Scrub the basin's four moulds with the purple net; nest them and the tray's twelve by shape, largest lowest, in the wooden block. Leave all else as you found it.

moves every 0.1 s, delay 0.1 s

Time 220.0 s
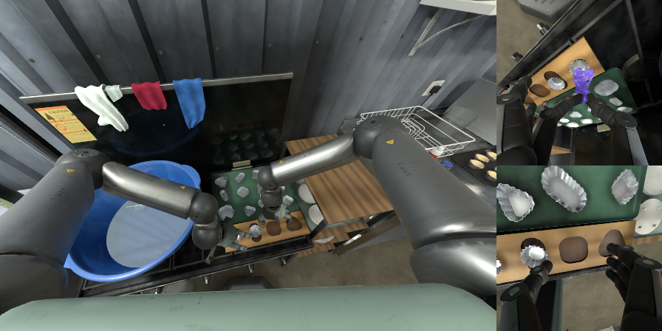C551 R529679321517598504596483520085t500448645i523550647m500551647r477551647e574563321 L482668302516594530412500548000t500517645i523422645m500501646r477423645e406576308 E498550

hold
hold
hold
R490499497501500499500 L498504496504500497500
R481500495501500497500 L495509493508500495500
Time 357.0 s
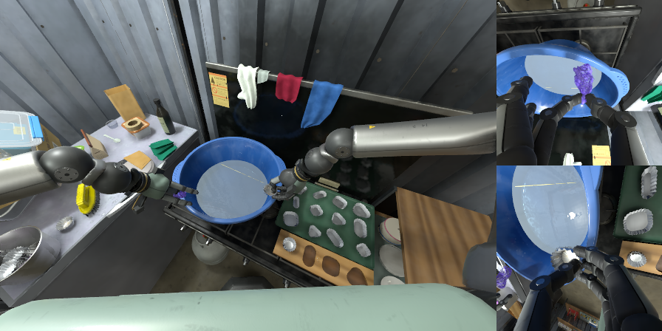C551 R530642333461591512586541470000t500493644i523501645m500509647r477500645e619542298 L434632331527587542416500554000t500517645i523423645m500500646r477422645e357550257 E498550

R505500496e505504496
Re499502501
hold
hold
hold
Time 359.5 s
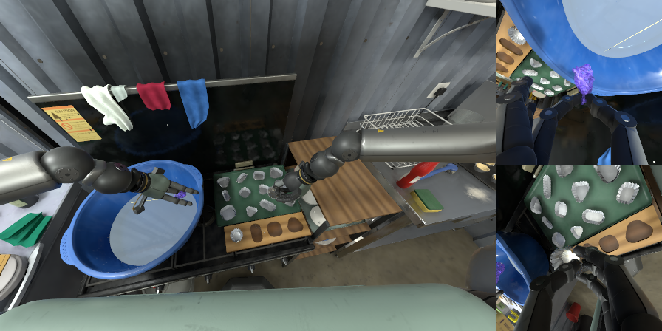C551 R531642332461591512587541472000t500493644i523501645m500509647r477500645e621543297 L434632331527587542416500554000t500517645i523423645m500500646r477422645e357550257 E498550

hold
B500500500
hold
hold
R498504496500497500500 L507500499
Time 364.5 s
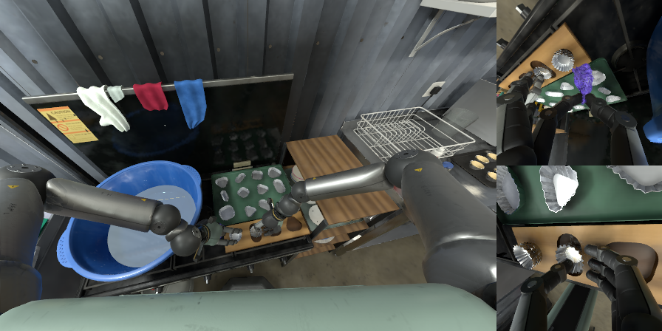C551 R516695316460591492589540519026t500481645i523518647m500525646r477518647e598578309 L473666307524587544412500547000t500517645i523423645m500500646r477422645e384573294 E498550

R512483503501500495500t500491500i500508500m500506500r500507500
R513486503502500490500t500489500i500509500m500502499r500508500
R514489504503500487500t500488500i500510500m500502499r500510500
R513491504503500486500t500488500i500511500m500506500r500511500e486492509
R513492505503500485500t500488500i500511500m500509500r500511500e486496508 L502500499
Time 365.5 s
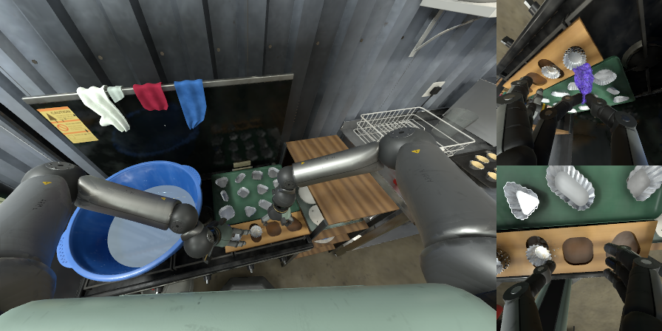C551 R531684321502600501598498521081t500452645i523548647m500551647r477548647e590567316 L483668306524587544412500547000t500517645i523423645m500500646r477422645e393578300 E498550

R513493504503500487500m500499500 L546508496t500485494m500522487e553527515
R508495501502500492500 L536507495t500486494m500520488e541522508
L526504496
L513502498
L504500498
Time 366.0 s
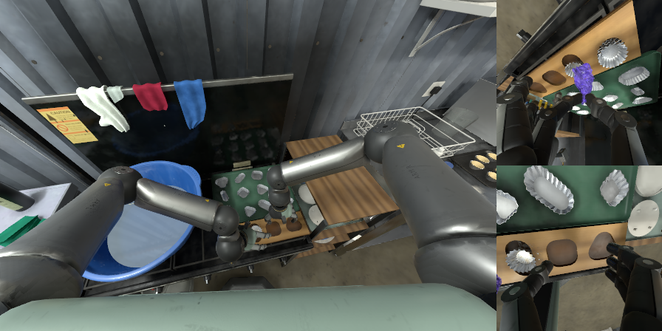C551 R536682323517599504596483521084t500449645i523550647m500551647r477550647e581565319 L502672304523587544412500547000t500517645i523423645m500500646r477422645e418591307 E498550

hold
hold
hold
hold
hold
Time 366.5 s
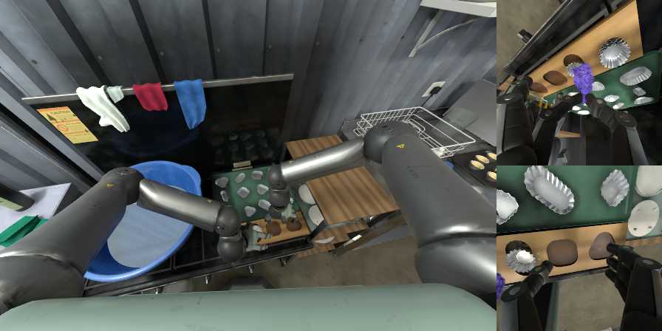C551 R536682323517599504596483521084t500449645i523550647m500551647r477550647e581565319 L502673304523587544412500547000t500517645i523423645m500500646r477422645e419591306 E498550

L499499500
hold
hold
hold
hold
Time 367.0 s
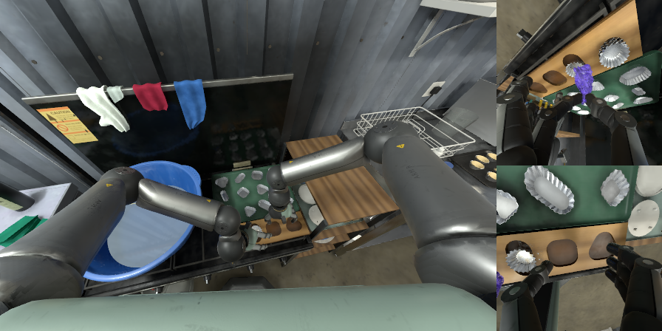C551 R536682323517599504596483521084t500449645i523550647m500551647r477550647e581565319 L502673304523587544412500547000t500517645i523423645m500500646r477422645e419591306 E498550

hold
hold
hold
hold
hold
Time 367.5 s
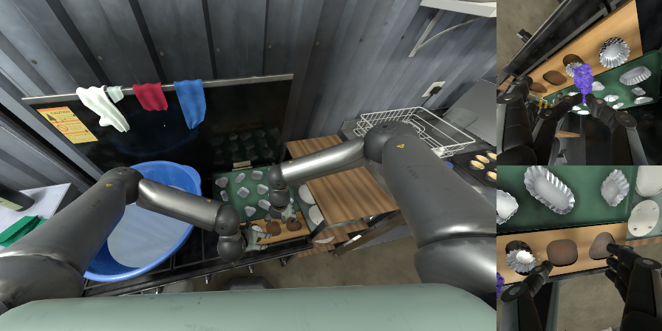C551 R536682323517599504596483521084t500449645i523550647m500551647r477550647e581565319 L502673304523587544412500547000t500517645i523423645m500500646r477422645e419591306 E498550

hold
hold
hold
hold
L501499499e500505502
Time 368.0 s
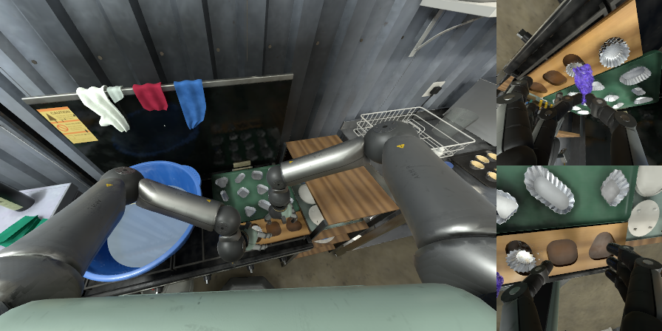C551 R536682323517599504596483521084t500449645i523550647m500551647r477550647e581565319 L502673304523587544412500547000t500517645i523423645m500500646r477422645e419591306 E498550

L507501504e504505503
L513503509e509501505
R500499500 L517505512
L516509511
L509513506
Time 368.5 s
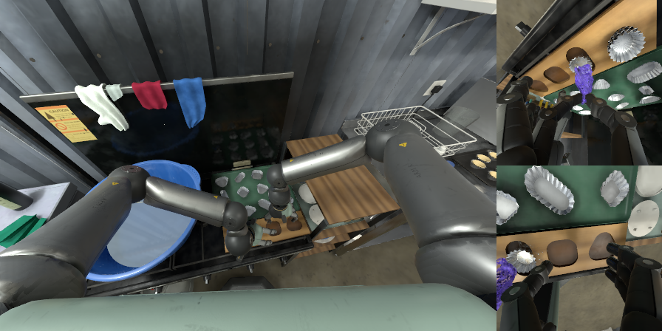C551 R535680323517599504596483521084t500449645i523550647m500551647r477550647e581564319 L509674309523587544412500547000t500517645i523423645m500500646r477422645e424591308 E498550

L502516501
L498516497
L496514496
L496514495
R499499498 L496513495
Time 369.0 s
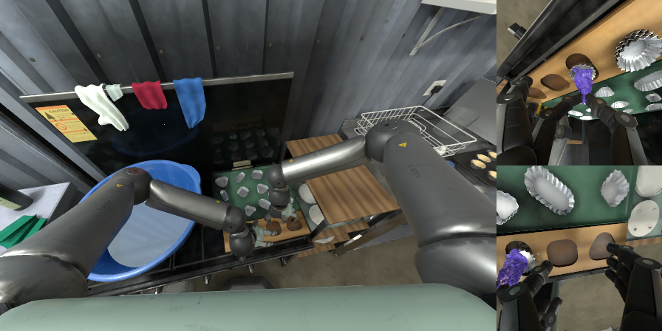C551 R536680323517599504596483521084t500449645i523550647m500551647r477550647e581564319 L508683309523587544412500547000t500517645i523423645m500500646r477422645e424592307 E498550

R493500496 L496513495500501499500
R486502493 L496512495
R482503492 L496513495
R483502492500501500500 L497512495500500500500
R490500495 L498507496
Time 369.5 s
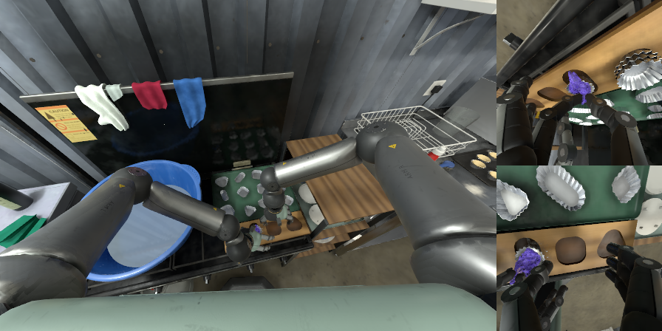C551 R530681321517599504596483521084t500449645i523550647m500551647r477550647e577566320 L507689307524587544412500547000t500517645i523423645m500500646r477422645e424592307 E498550

hold
R500499499
hold
hold
hold
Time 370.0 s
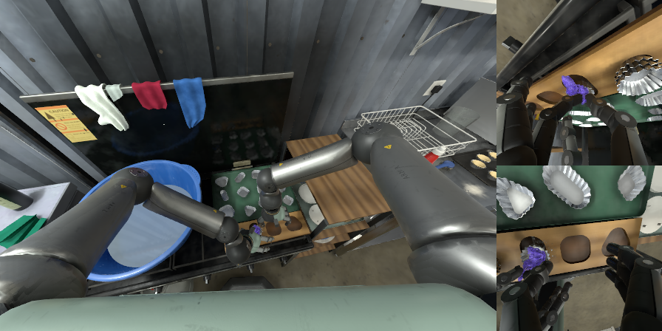C551 R528681320517599503597483520084t500449645i523550647m500551647r477550647e574567320 L506690306524587544412500547000t500517645i523423645m500500646r477422645e424592307 E498550

hold
R492504496
R485509494
R482514493 L499501499
R484517494 L499502500
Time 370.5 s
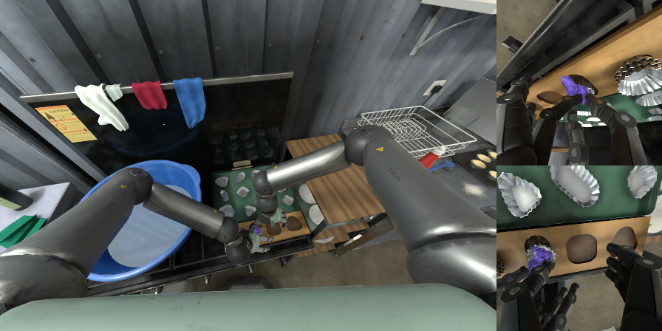C551 R523685318517599503597483520084t500449645i523550647m500551647r477550647e569570320 L506691306524587544412500547000t500517645i523423645m500500646r477422645e424592307 E498550

R490519495 L500502500
R496519498 L501503500
R500516499 L501503500
R501511499 L501502500
R500506499 L500501499
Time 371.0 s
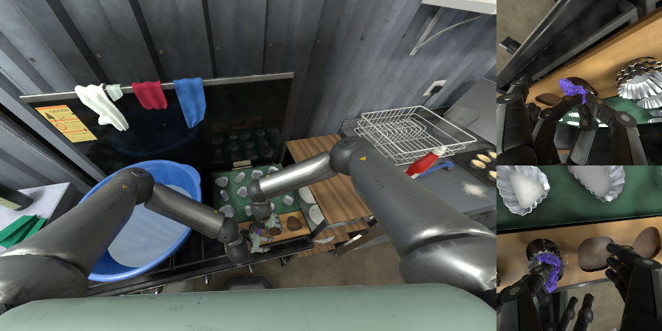C551 R520694317516599503597483520084t500449645i523550647m500551647r477550647e565577319 L507692307524587544412500547000t500517645i523423645m500500646r477422645e425592307 E498550

Rt500499500
Rt500498500
Rt500497500
hold
Rt500497500
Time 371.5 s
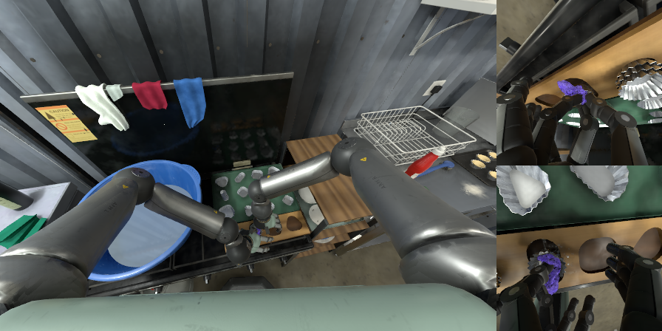C551 R520694317515599503597484520083t500449645i523550647m500551647r477550647e566577319 L507692307524587544412500547000t500517645i523423645m500500646r477422645e425593307 E498550

Rt500496500
R500502499
R495502498 L495499499
R488502496 L489499497
R489502496t500496500 L490500498
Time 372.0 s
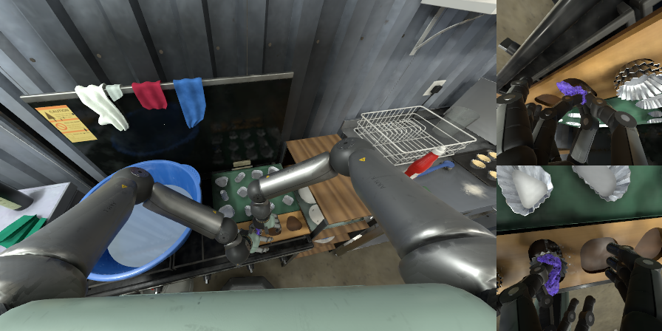C551 R519694317515599503597484520084t500449645i523550647m500551647r477550647e565577319 L505692306524587544412500547000t500517645i523423645m500500646r477422645e424592307 E498550

R497502498 L497500499
R512502500t500495500 L511499501e510503500
R525502503 L522499503e517508499
R523502503 L519499503
R510502500 L507500501
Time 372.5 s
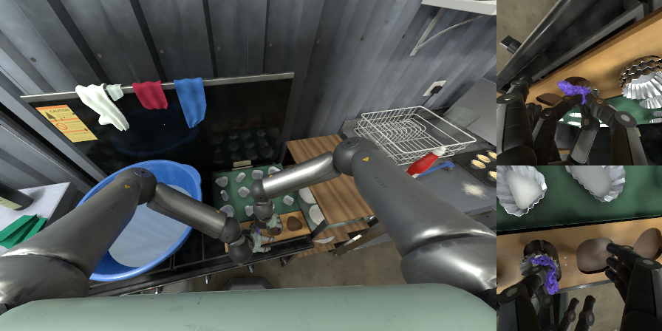C551 R523695318515599503597485520089t500443644i523550647m500551647r477550647e567577319 L509692307524587544412500547000t500517645i523423645m500500646r477422645e426593308 E498550

R491502496t500503501 L490500498
R476502494t500504501 L478499495
R479502495 L481499496
R492502497t500500501 L493499498
R512502500 L511500502
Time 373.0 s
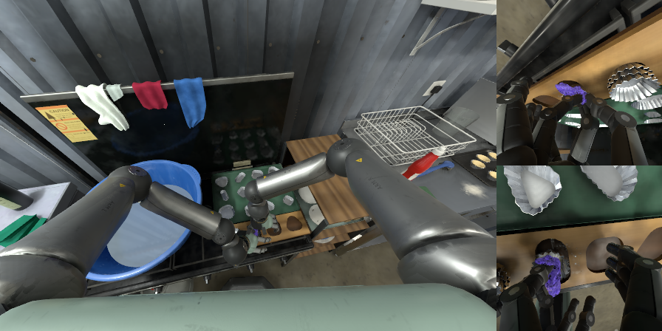C551 R517694317516599503597484520083t500450645i523550647m500551647r477550647e564578319 L504692306524587544412500547000t500517645i523423645m500500646r477422645e424591308 E498550

R526502503t500496500 L523500504
R524502503 L518499503
R510502500 L506499500
R490502497 L490500497e496494503
R477502494t500504501 L478500495e488488504
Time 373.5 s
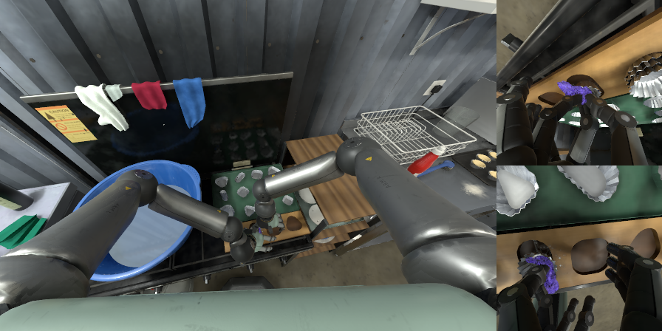C551 R523695318515599503597485520088t500445645i523550647m500551647r477550647e568576319 L509692307524587544412500547000t500517645i523423645m500500646r477422645e426594307 E498550

R480502494 L482499497
R492502497t500499500 L493499498
R512502501 L510499501
R526502503 L522500503
R523502503t500497500 L519500503
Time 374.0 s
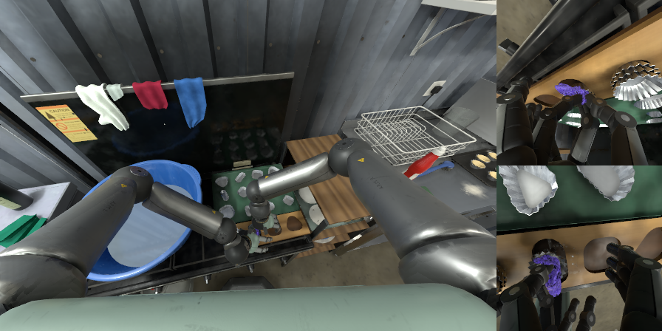C551 R520695317515599503597484520084t500448645i523550647m500551647r477550647e565577319 L507692307524586544412501547000t500517645i523423645m500500646r477422645e425592308 E498550

R509502501 L507499500
R491502497 L490499498
R477502494t500503501 L478500495e488488504
R479502494 L481499496
R493502497t500499500 L493499498
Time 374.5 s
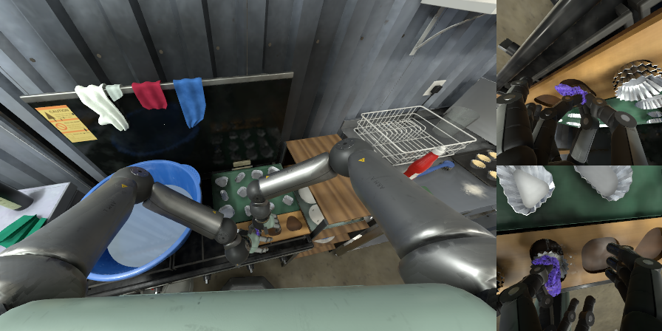C551 R518695317515599503597485520083t500449645i523550647m500551647r477550647e565577319 L504692306524587544412500547000t500517645i523423645m500500646r477422645e424592308 E498550

R512502501 L511500502
R525502503t500496500 L523500504
R524502503 L519499503
R510502500 L506499500
R491502497 L489499498
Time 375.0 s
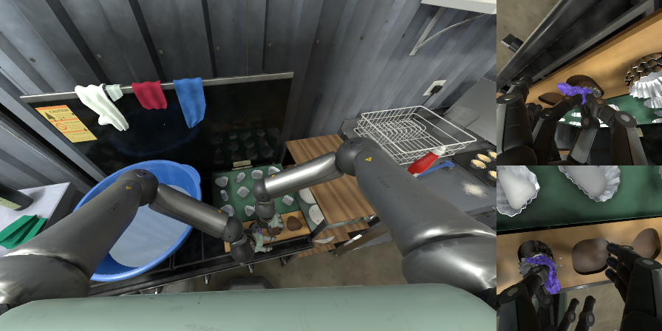C551 R523695318515599503597485520088t500445645i523550647m500551647r477550647e568577319 L509692307524587544412500547000t500517645i523423645m500500646r477422645e426594307 E498550

R477502494 L478500495
R479501494t500502501 L482500496
R492501497
R512502501t500498500 L510499501e509502501
R526502504t500496500 L523499504
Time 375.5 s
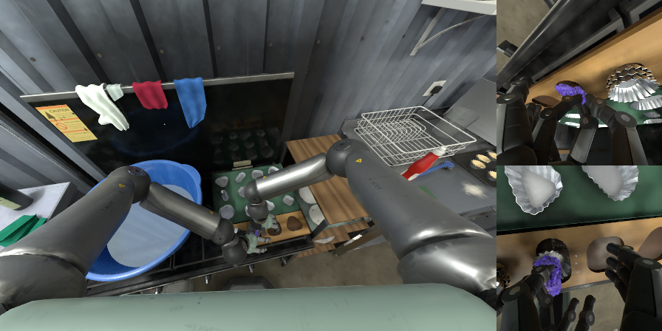C551 R518694317516599503597484520082t500451645i523550647m500551647r477550647e564578319 L504692306524587544412500547000t500517645i523423645m500500646r477422645e423591308 E498550

R523502503 L519500503
R509502500t500499500 L507500500
R491502496e483501501 L489499498
R477502494t500503501e472504501 L478499495
R480501495 L482499496
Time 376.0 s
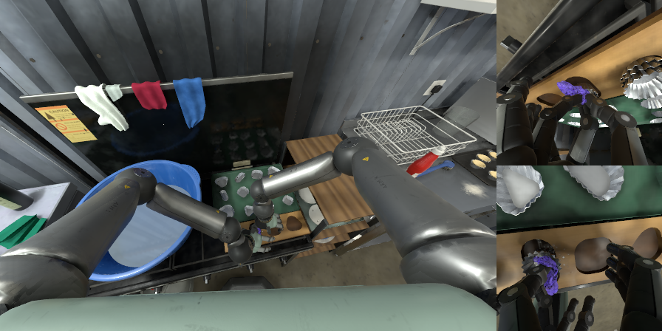C551 R520695317515599503597484520085t500448645i523550647m500551647r477550647e566577319 L506692307524587544412500547000t500517645i523423645m500500646r477422645e425593307 E498550

R492501497 L494500498
R512502501 L510499502
R526502504t500496500 L522500503
R523502503 L519500503
L507499500
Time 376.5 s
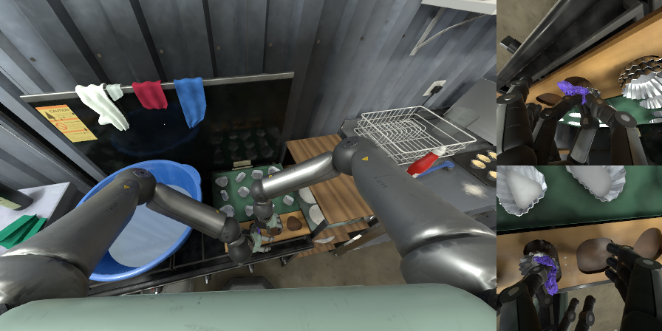C551 R523694318515599503597484520087t500446645i523550647m500551647r477550647e567576319 L509692307524587544412500547000t500517645i523423645m500500646r477422645e426593307 E498550

R491502497t500502500 L490499498
R477502494 L478500495
R479501494t500502500 L482500496e490490503
R492501497t500499500 Le498495502
R512502501t500497500 L511499501
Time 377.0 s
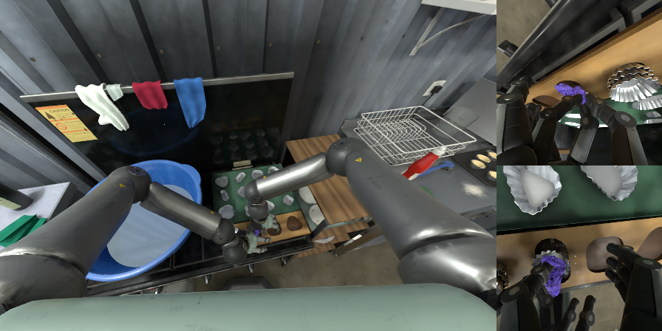C551 R517695317516599503597484520082t500451645i523550647m500551647r477550647e563577319 L504692306524587544412500547000t500517645i523423645m500500646r477422645e423591308 E498550

R526501504 L522499504
R523501503t500497500 L519499503
R509502500 L507500500
R491501497 L490500498
R477501494t500503501 L477500495e487487504
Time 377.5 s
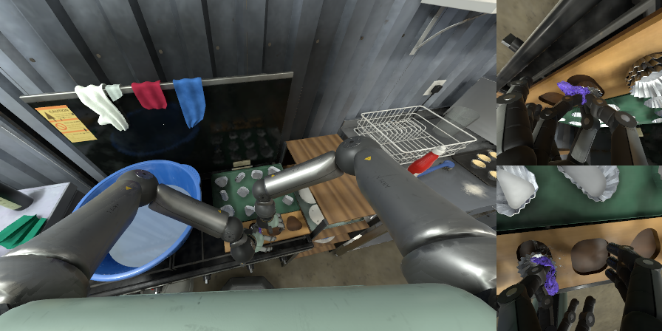C551 R523695318515599503597485520088t500445644i523550647m500551647r477550647e568576319 L509692307524587544412500547000t500517645i523423645m500500646r477422645e426594307 E498550

R479501495t500502501 L481499496
hold
R499501498
Rt500496500
hold
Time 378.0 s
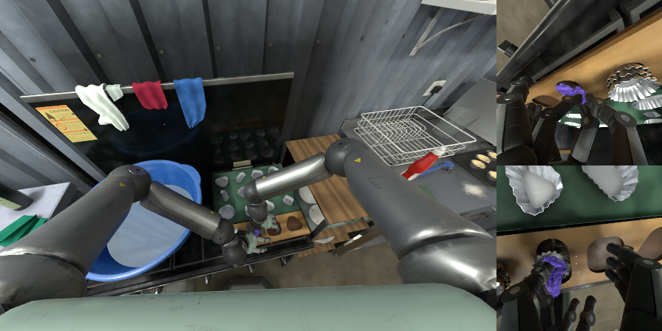C551 R517695317516599503597484520082t500451645i523550647m500551647r477550647e562577319 L503692306524587544412500547000t500517645i523423645m500500646r477422645e423591308 E498550

R500502498t500496500
R502502498t500495500 L501499499
R513502500 L511499502
R525502503t500494500 L521500504
R523502503 L518500503
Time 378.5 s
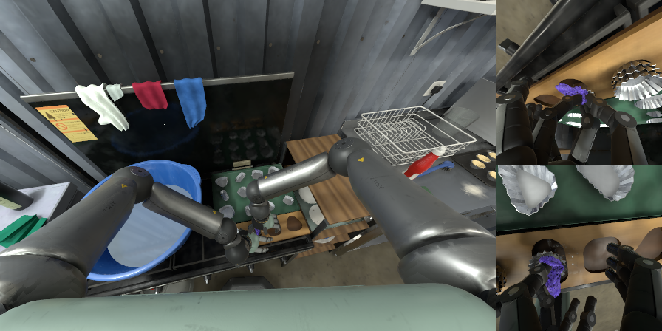C551 R520695317515599503597484520087t500446645i523550647m500551647r477550647e565577319 L507692307524587544412500547000t500517645i523423645m500500646r477422645e425592308 E498550

R510502500 L507499500
R491502497t500504501 L490499498
R476501494t500505501 L478500496
R479501494t500504500 L482500496
R492502497 L493499498
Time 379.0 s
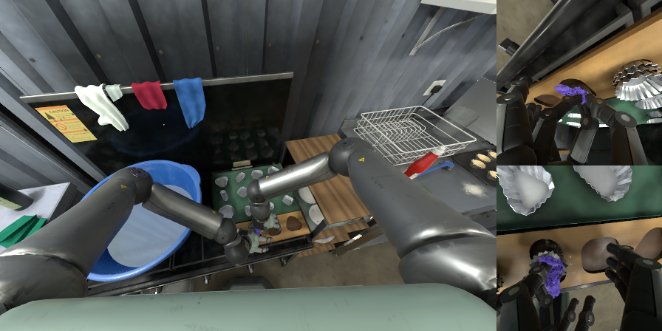C551 R517695317515599503597485520085t500448645i523550647m500551647r477550647e564577319 L504692306524587544412500547000t500517645i523423645m500500646r477422645e423592307 E498550

R512502501 L510499501e509503500
R526502503 L523499504e517507500
R524501503t500498500 L519500503
R511501500 L507500500
R490501497 L490500498
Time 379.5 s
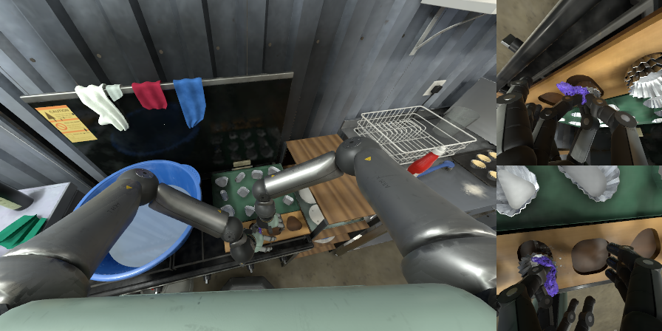C551 R523695318515599503597485520089t500444644i523550647m500551647r477550647e568576319 L509692307524587544412500547000t500517645i523423645m500500646r477422645e426594307 E498550

R476501494t500504501 L478499495
R479501494t500503501 L481499496
R493501497
R512501501 L511500501
R526502504t500497501 L523500504
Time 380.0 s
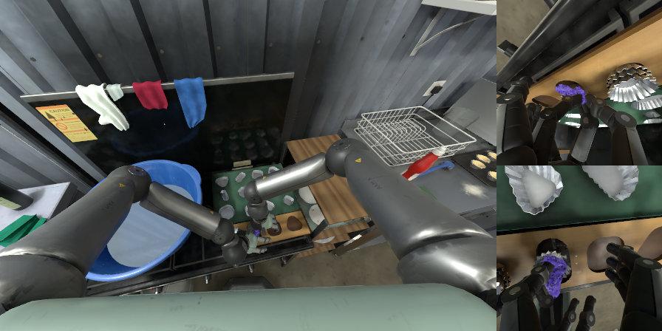C551 R518695317516599503597484520082t500450645i523550647m500551647r477550647e563578319 L504692306524587544412500547000t500517645i523423645m500500646r477422645e423591308 E498550

R523502503 L519499503
R511502500 L507499500
R491502497t500503500 L490500498
R477502494 L478500495e488488504
R480502494t500502500 L481499496
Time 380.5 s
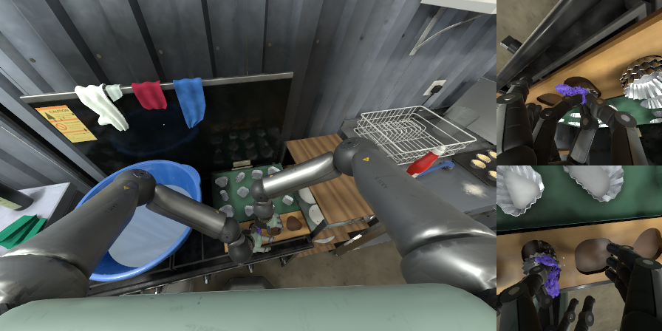C551 R520695317515599503597485520085t500448645i523550647m500551647r477550647e567577319 L506692307524587544412500547000t500517645i523423645m500500646r477422645e425594307 E498550

R493501497 L493499498
R512501501t500498500 L511500502
R526502503t500497500 L523500504
R523501503t500498500 L519499503
R510501501 L507499500
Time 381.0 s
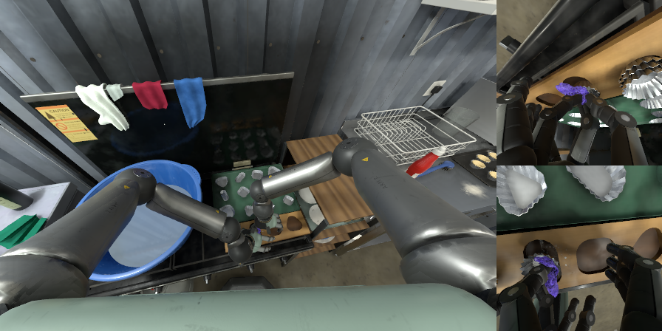C551 R523695318515599503597485520087t500446645i523550647m500551647r477550647e568576319 L509692307524587544412500547000t500517645i523423645m500500646r477422645e426594307 E498550

R491502497 L490499497
R477501494t500504501 L478500495
R479501494 L481500496
R492501497 L493499498e498495502
R512501501t500497500 L511499501e509502501
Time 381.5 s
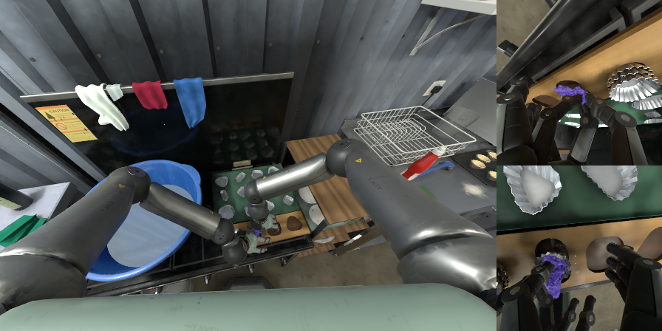C551 R517695316516599503597484520082t500451645i523550647m500551647r477550647e563578319 L504692306524587544412500547000t500517645i523423645m500500646r477422645e423591307 E498550

R526502504 L523499504e516509498
R523502503t500497500 L519500503
R510502500 L507500500
R491501497t500502500 L489499498
R477501494t500504500 L478499496
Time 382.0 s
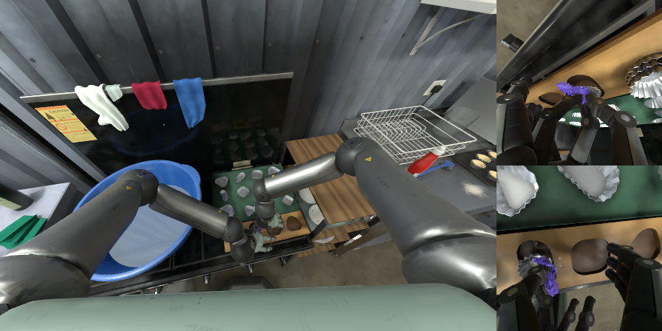C551 R523695318515599503597485520088t500445645i523550647m500551647r477550647e568576319 L509692307524587544412500547000t500517645i523423645m500500646r477422645e426594307 E498550

R479501495 L482500496
R492501497 L493500498
R511501501 L510499501
R525501504 L523499504e516509499
R523501503t500497501 L519500502e514507499
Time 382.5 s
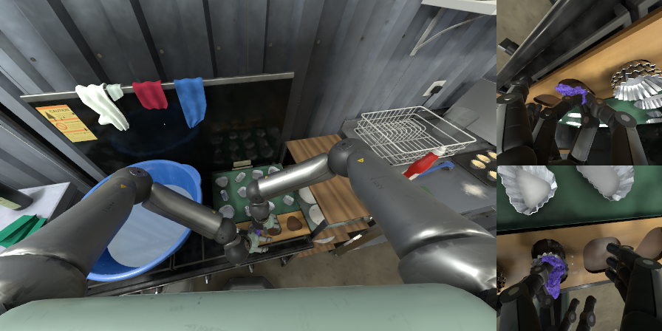C551 R520695317516599503597484520084t500449645i523550647m500551647r477550647e565578319 L507692307524587544412500548000t500517645i523423645m500500646r477422645e424592307 E498550

R510501500 L506500500
R491501497 L489499498
R476502494 L478499496
R479502494t500502500 L482499496
R493501497 L494500498
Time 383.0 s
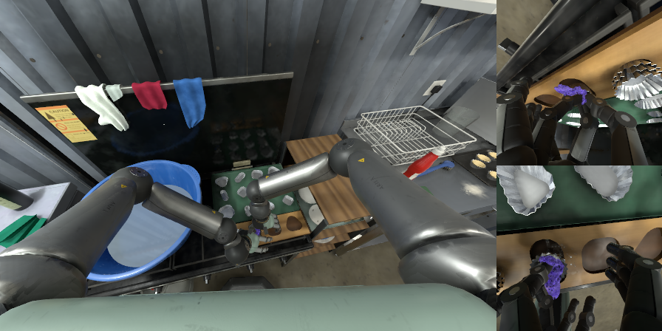C551 R518695317516599503597484520083t500450645i523550647m500551647r477550647e563578319 L504692306524587544412500547000t500517645i523423645m500500646r477422645e423591308 E498550

R512502501 L510500501
R526502504 L522500504
R523501503t500498500 L519500503e514507499
R510501500 L507499500
R491501496t500502501 L490499497
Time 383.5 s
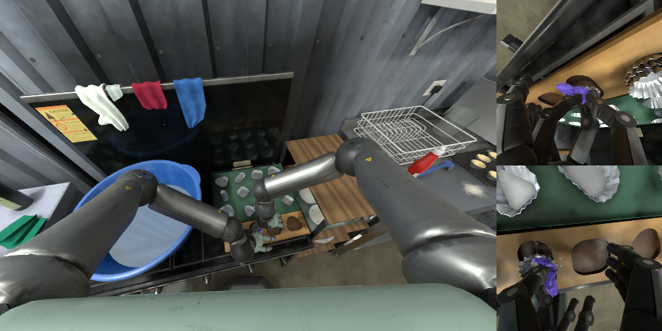C551 R523695318515599503597485520089t500444644i523550647m500551647r477550647e568577319 L509692307524587544412500547000t500517645i523423645m500500646r477422645e426594307 E498550

R477501494t500504501 L478499495
R479501494t500503501 L481499496
R492501497t500501500 L494500498
R511502501t500498500e502497501 L511500501
R525502504 L522499504
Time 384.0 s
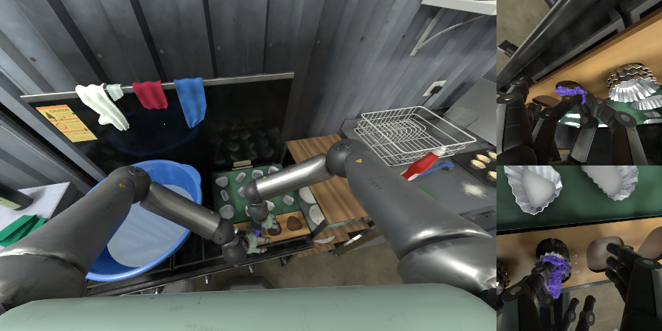C551 R518695317516599503597484520082t500451645i523550647m500551647r477550647e564578319 L504692306524587544412500547000t500517645i523423645m500500646r477422645e423591308 E498550

R524501503t500498500 L518499503
L508500501
hold
Rt500504500
hold
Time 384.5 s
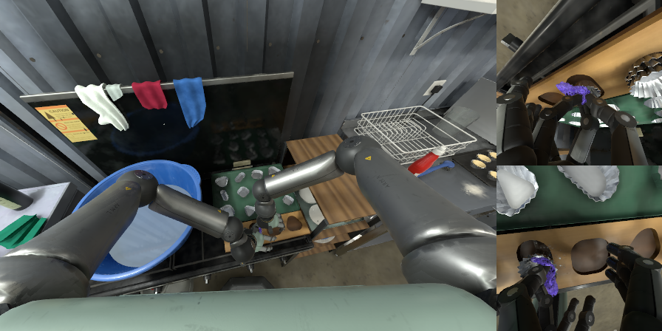C551 R524694318515599503597484520088t500445645i523550647m500551647r477550647e569576319 L510692307524587544412500547000t500517645i523423645m500500646r477422645e427594307 E498550

Rt500505500
hold
Rt500505501
Rt500506501
hold
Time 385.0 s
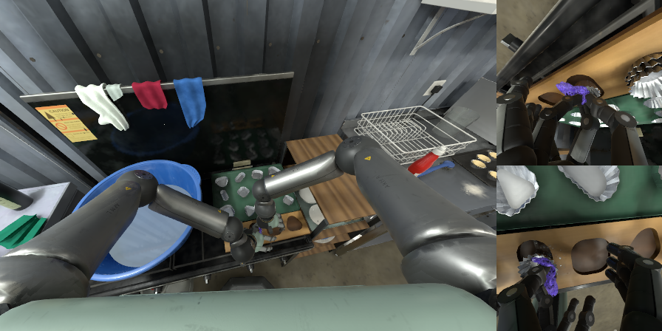C551 R524695318515599503597484520087t500445644i523550647m500551647r477550647e568576319 L510692307524587544412500547000t500517645i523423645m500500646r477422645e427594307 E498550

Rt500507501 L501500500
Le503497502
Rt500507501
hold
Rt500507501
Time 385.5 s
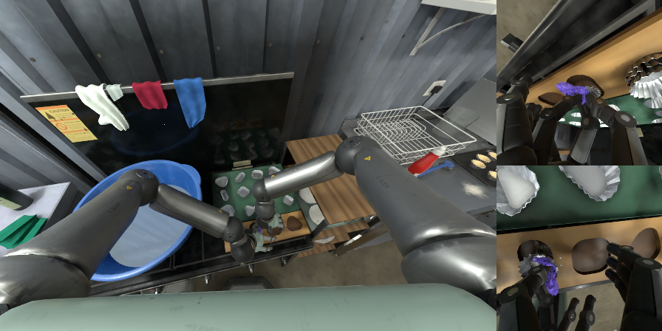C551 R523695318515599503597484520087t500446645i523550647m500551647r477550647e568576319 L510692307524587544412500547000t500517645i523423645m500500646r477422645e427594307 E498550

R499501499t500508501 L497499499
R487502497 L486500497
R478502495 L479500496
R483501495t500502500 L485499496
R498501498t500498500 L498499498
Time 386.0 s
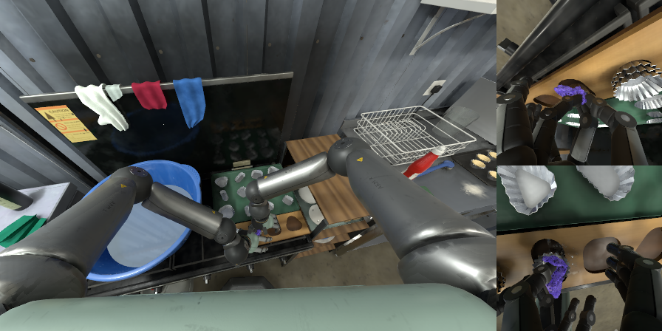C551 R517695317516599503597484520077t500456645i523550647m500551647r477550647e563577319 L504692306524587544412500547000t500517645i523423645m500500646r477422645e423592308 E498550

R517501502t500495500 L515500502
R527501504t500493500 L522500504
R520501502t500494500 L515500502
R504501500t500497500 L502499499
R486501497 L486499496e493492503
